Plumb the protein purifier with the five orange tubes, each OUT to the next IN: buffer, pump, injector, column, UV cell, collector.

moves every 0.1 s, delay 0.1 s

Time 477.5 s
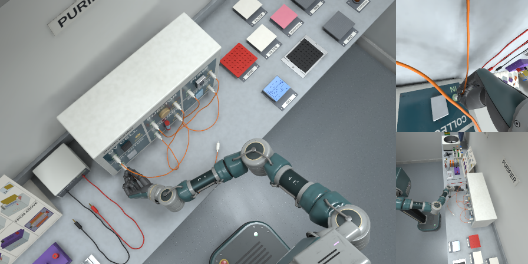C575 R439849311438508578451574453000t511539624i521555626m504550622r490540566l478539560e549798314

Rt503503500m499508506
Rt504504499m499511506
Rt505505499m500513507
Rt505505499m501516507
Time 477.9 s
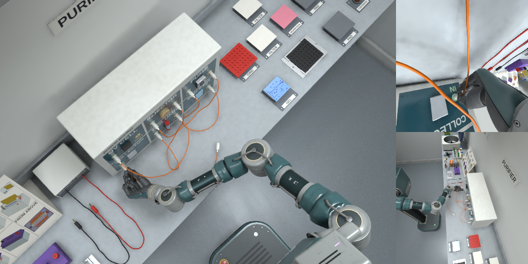C575 R439849311438508578451574453000t513540624i521555626m504550623r490540566l478539560e549798314

R498500507
Rt500496501m500501501
Rt499494501i499498498m499500501
Rt499496501m498499501
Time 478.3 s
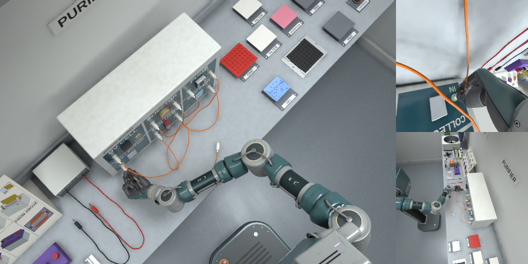C575 R439849311437508578452574453000t516541624i521555626m505552623r490540566l478539560e549798314

Rt500498500i500499499m498503503
Rm498507505
Rt500502499i501501501m499511507
Rt500504499i500501501m500515507
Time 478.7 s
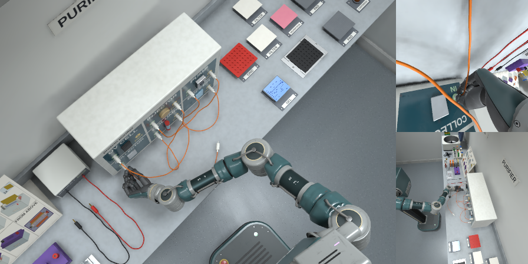C575 R439849311438508578451574453000t515537625i521553624m504548621r490540566l478539560e549798314

R497500506t500506499m502518508
R495500508t500507499m503519508
R494500510
R494500514
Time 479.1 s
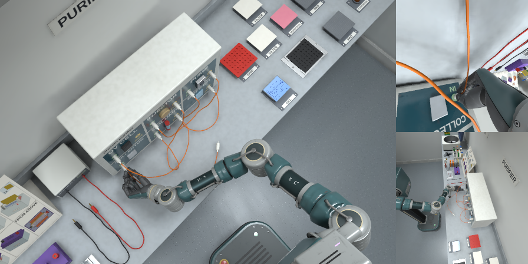C575 R438849311437508577452574453000t516541624i521555626m505552622r490540566l478539560e549798313

R493501516t498495500i500497499m498499502
R493501517t497492501i500496499
Rt497490501i500496499m498497502
Rt497494500m498501503
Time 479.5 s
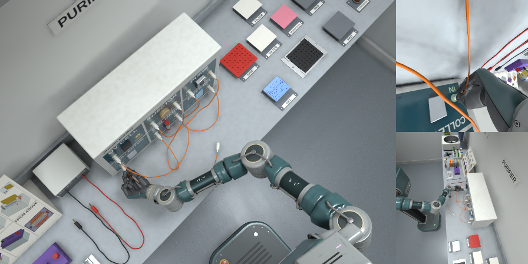C575 R438849311437508577452574453000t515536625i521552625m504547620r490540566l478539560e549798313

R494500514t498499500i500501500m498507506
Rt499508499i500505501m497516509
hold
Rt501511499i500502501m500515508
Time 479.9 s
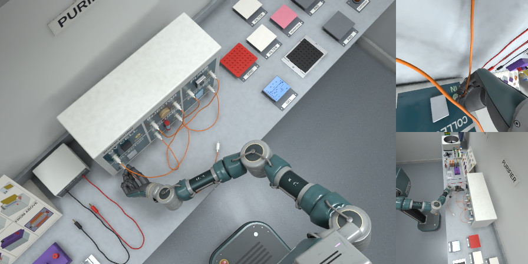C575 R437849312437508578451574453001t514533625i521554625m504543618r490540566l478539560e548798313

Rt502514497m501518509
Rt502518496i500498500m502518509
Rt502519494i499496499m503518509
Rt502519493i499492498m502518508
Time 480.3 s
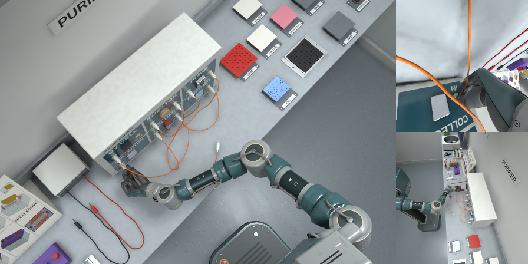C575 R437849313438508578451574453000t515539625i521558627m505548620r490540566l478539560e549798313

Rt502518491m499518508
R498502506t499475502i496524501m499496486r500500499
R503501498t499459502i494533500m501493457r500500497l501500498
R511499485t499466502i494524499m500492456e505500504
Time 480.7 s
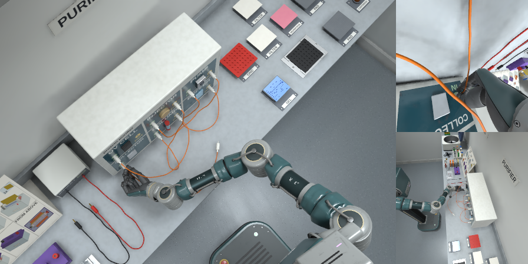C575 R438849313438508578451574453001t516540624i521562628m506551619r490540566l478539560e549798313

R522492466t500486498i496508498r500500497l501500497e507502504
R532485457499502501500t501501498i499497498r500500497l500500497e510505504
R541481459496505503500t500489498i500508498r500500503l500500502e515509505
R548480471493510506500t500494499i500504495e522513507
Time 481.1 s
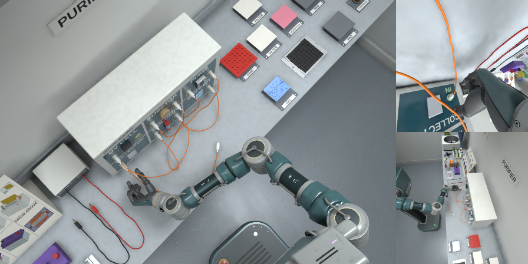C575 R448845300439509579450573453040t515509626i515583626m506543575r490540562l479539556e554800316

R553481486490514509500t500499497i500497487e529516509
R555485502487517510500t500508491i500489483e537516511
R554489516485519511500t500511485i501490487e543515512
R552492525485521512500t500510485i501490494e547513511
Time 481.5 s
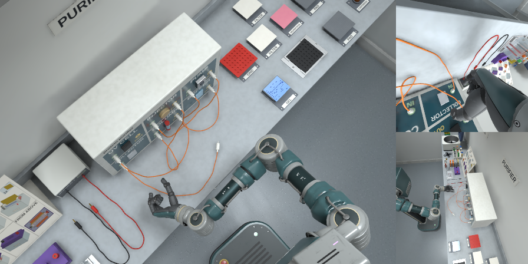C575 R471838296455517588432557454037t515508620i516579611m506543575r490540566l479539559e569806321

R551494529485521512500t501510490i501490499e549509510
R549497532485521512500t502511495i501494500e550506509
R546501534485521512500t501509498i500496500e551504507
R543505535485521512500t500501499i501498499m500500499r500500499e550501505
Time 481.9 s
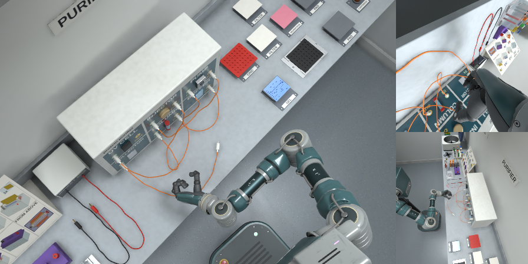C575 R494837310478532592412533467019t517522607i517569608m506543575r490540566l479539559e591809325

R540511536485521512500t500502498i501494497m501500497r500500497l500501498e548498503
R538516538485521512500t500499500i500499500m500501500r499500500l501500500
R536520539484520512500t501503501r500500501l500500501
R531523537486518510500t500502500i500499500m500500501r500500501l500500501
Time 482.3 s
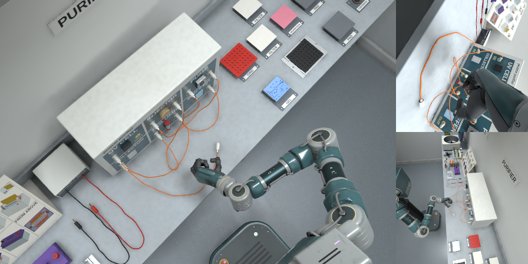C575 R510842324496549587402513488015t517524606i518565606m506543573r490540565l479539558e607808325

R524527531489515508500t500502500i500501500m500500501
R515529522493510505500
R505526512497504502500
R500518505
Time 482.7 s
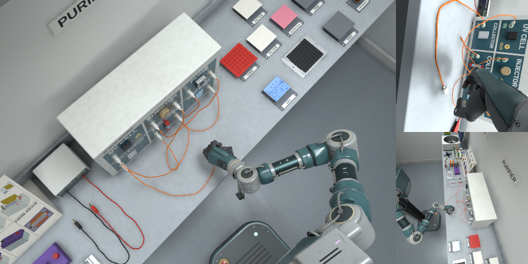C575 R521855339507564576400501509014t517526606i517567607m506544574r490540566l478539559e619808323

R499508501
R500502499
hold
hold
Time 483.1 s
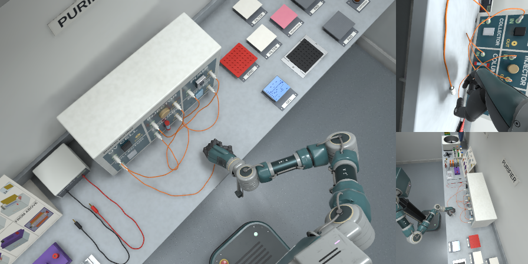C575 R521859340507564576400500509014t517526606i517567607m506544574r490540566l478539559e619809322

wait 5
R499499499
hold
hold
hold
R499508498500500501500e499501500
R499515498500501502500e498504498
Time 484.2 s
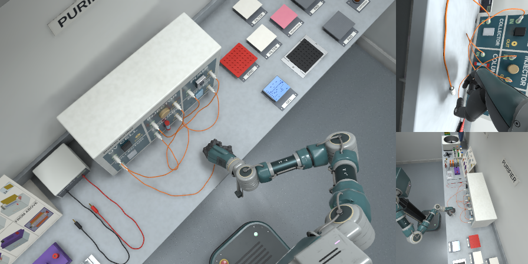C575 R520858340507564576400500509014t517526606i517567607m506544574r490540566l478539559e619809323

R499517498
R499514498
R500508498
hold
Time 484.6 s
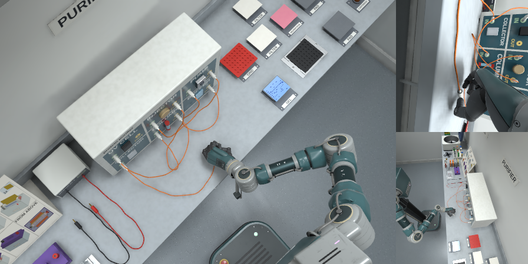C575 R520865339507565576401499510014t517526606i517567608m506544574r490540566l478539559e618811321

hold
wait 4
Rt500505500i500495500
R499500499
hold
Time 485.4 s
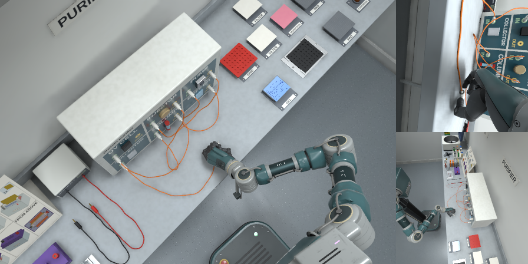C575 R520866339507565576401499510013t517527606i517566608m506544574r490540566l478539559e618811321

R500500499i501495500
Rt501501500i501495500
Rt501502500i501495500
Rt500503500i500495500
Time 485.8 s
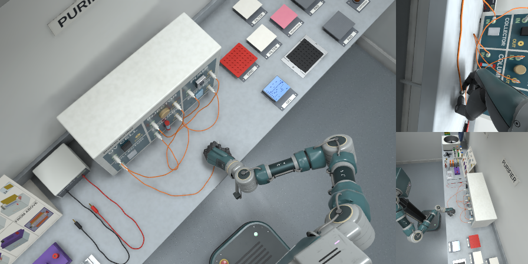C575 R520866339507565576401499510005t518531606i519559608m506544574r490540566l478539559e618811321

Ri499500500
Rt500502498i500497498m500500499
Rt501505497i501494496m500500497r500500497l501500497
Rt501502498i501496497
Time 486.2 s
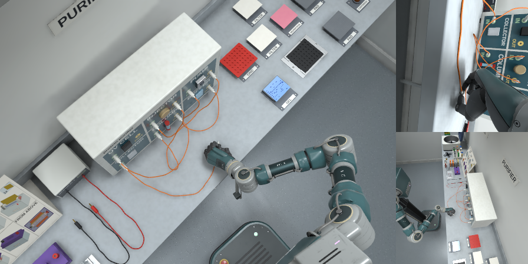C575 R520866339507565576401499510003t517533606i518558608m506544574r490540566l478539559e618811321

Rt500503499i501495498m500500497r500500497
Rm500500497r500500497l500500498
Rm500500497l500500498
Rm500500497r500500497l500501498
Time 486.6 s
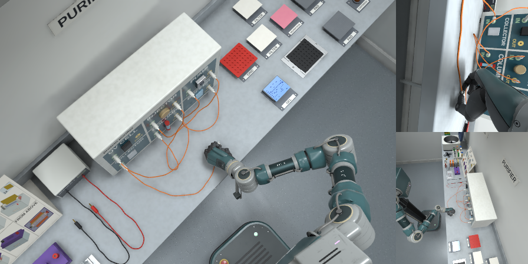C575 R520866339507565576401499510002t518533606i518558608m506544570r490540562l479539556e618811321

hold
Rm500500497r500501497l501501498
hold
Rm500500497l500501498
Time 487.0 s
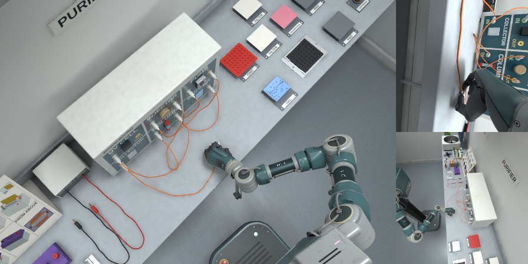C575 R520866339507565576401499510002t518533606i518558608m506544566r490541558l479541553e618811321

hold
Rm500501498r500501499
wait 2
R499489499500499500500t500506497i501492496m500500501r499501500
R498477497500498500500t501510495i502488494
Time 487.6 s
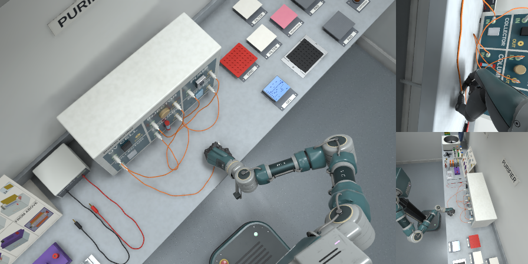C575 R520866339507565576400499510003t518533606i518558608m506545563r490542557l478541552e618811321

R494463491500493499500t501511494i502488493m501500500
R489454483501487498500t501512494i503487492m500500499r500501499l500500499
R483449477501482497500e497476518
R477449473501479496500t501515492i503484490e491475519
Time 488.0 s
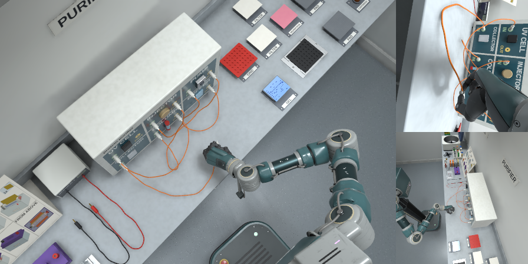C575 R516849335497564577400501496003t518533606i518558608m507545563r490543557l478542551e618803327

R471452472501477496500t502518490i504482488e484476518
R466456472501476496500t502520488i504480486e477477518
R460461473501475496500t503522486i504478484
R455466474501475496500t503525484i505477482
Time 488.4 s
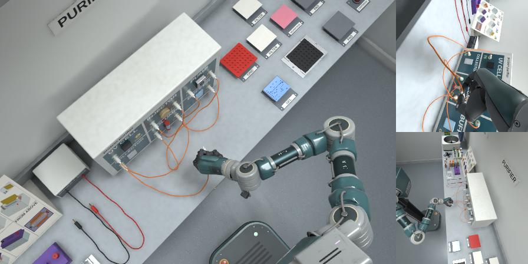C575 R503829323475563573408507462002t517533607i519557609m506544563r490543556l478541551e608794334

R449472480501477497500t503526483i505476480
R445479487501480497500
R443487501501485497500t504526482
R443493514500490498500
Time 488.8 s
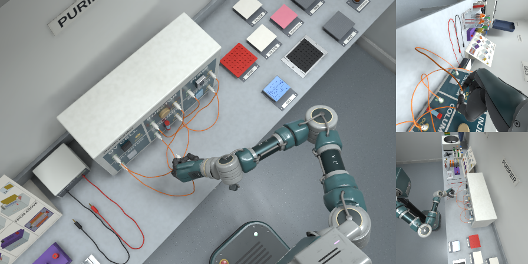C575 R483819316457563564423513437002t517534607i519557609m506544563r490543556l478541551e593787338

R450497524500495500500
R460500528
R472501525e479491497
R481501519e486492498
